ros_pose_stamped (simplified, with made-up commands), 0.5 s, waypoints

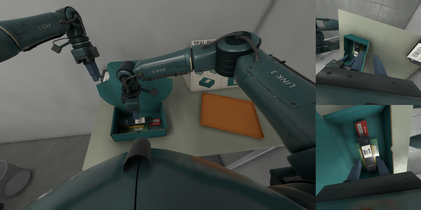R 441 50 111, -3 1 -100, -100 0 3, 43. L 566 205 230, -29 -14 -95, 96 3 -29, 30. Base. Head -7 50. Camera 106 -9 549, 64 -8 -76, -12 -99 0
right_pose: {position: {x: 0.4410, y: 0.0496, z: 0.1105}, orientation: {x: 0.706, y: -0.708, z: -0.012, w: 0.008}}
right_gripper: {position: 0.0433}
left_pose: {position: {x: 0.5662, y: 0.2055, z: 0.2300}, orientation: {x: -0.680, y: -0.715, z: 0.152, w: 0.057}}
left_gripper: {position: 0.0295}
base: {forward: 0.0000, left: 0.0000, turn_left: 0.000}
head: {pan: -0.120, tilt: 0.869}

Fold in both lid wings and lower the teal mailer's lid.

right_pose: {position: {x: 0.4362, y: -0.0664, z: 0.2098}, orientation: {x: 0.693, y: -0.712, z: -0.107, w: 0.041}}
right_gripper: {position: 0.0373}
left_pose: {position: {x: 0.5664, y: 0.2050, z: 0.2299}, orientation: {x: -0.680, y: -0.715, z: 0.151, w: 0.057}}
